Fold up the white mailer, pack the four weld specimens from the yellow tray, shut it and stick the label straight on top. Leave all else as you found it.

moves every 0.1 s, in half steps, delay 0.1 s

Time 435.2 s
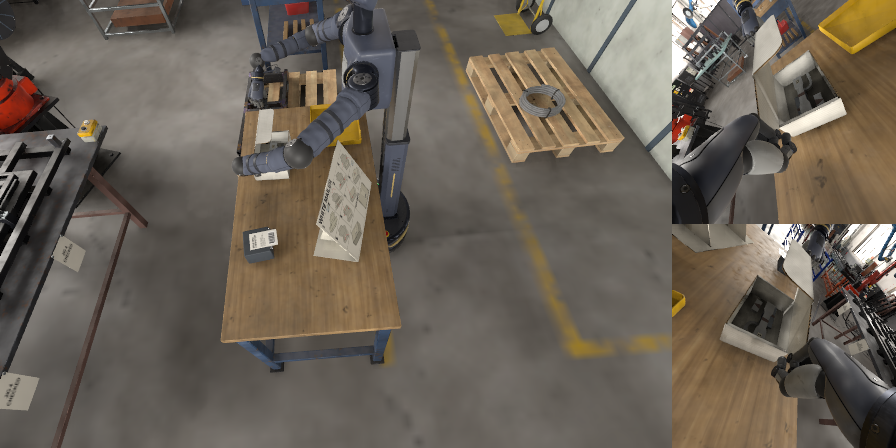C558 R390786598500600500482500402000t534565602i521542563m506540564r490538559l478538555e458732663 L393786488500600500524500403000t534435602i520458563m505459564r490463559l478462554e457697435

R519508488 L519506514
R533516493 L531514507
R539516490 L537516510
R538512482 L536512518
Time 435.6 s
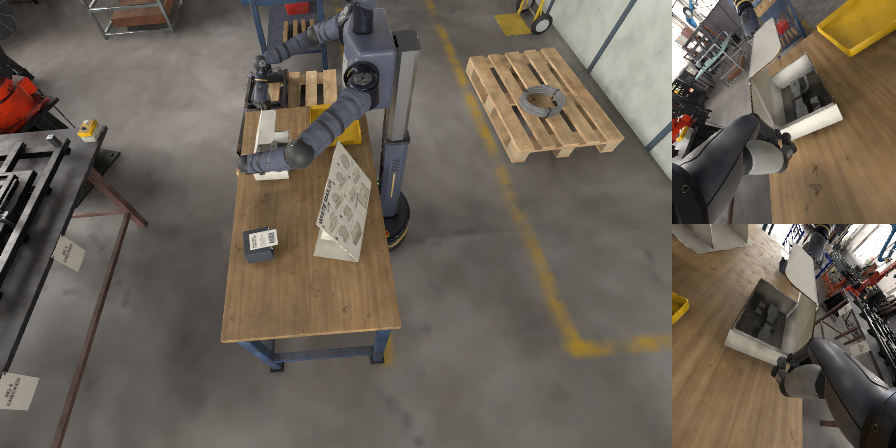C558 R396788596500600500481500402000t534565602i521542563m506540563r490538559l478538555e461733665 L399788490500600500524500403000t534435602i520458563m505460563r490463559l478462554e459697434

R529504471m499500501 L525504529
R518494464i500499501m499501502 L515496532
R507494475 L506494521
R501496488m500501502 Lm500500501
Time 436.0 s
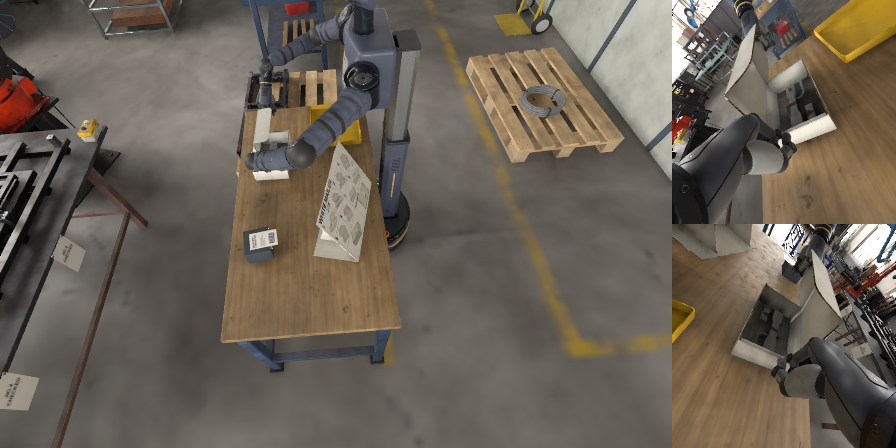C558 R400788591500600499482499402000t534565602i521542564m505540563r490538559l478538555e462734665 L403788495500600500524500403000t534435602i520458563m505460563r490463559l478462554e459696434

L500500502
Rm500501502
hold
R499500494 L502500502
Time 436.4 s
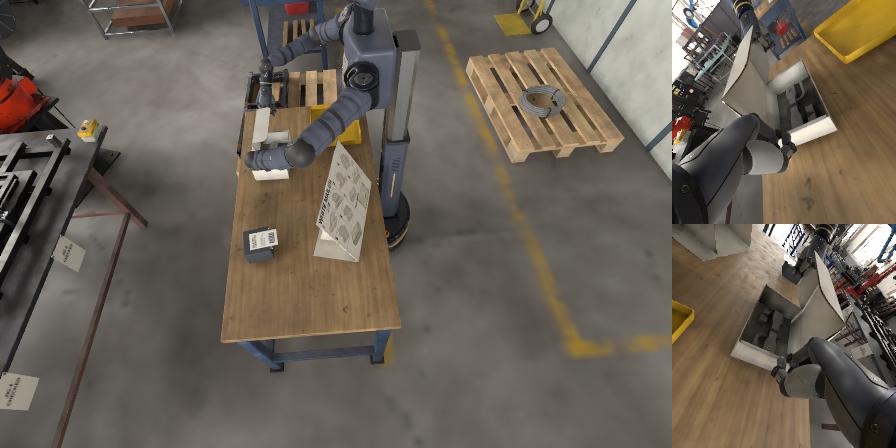C558 R400788591500600499482499402000t534565602i521541564m505540564r490538559l478538555e462734665 L403788496500600500524500403000t534435602i520458563m505460564r490463559l478462554e459696434

R502498478 L502500518
R504498462i500501500 L502500536
R504500458 L504500539m501499501
R506502464 L505502533
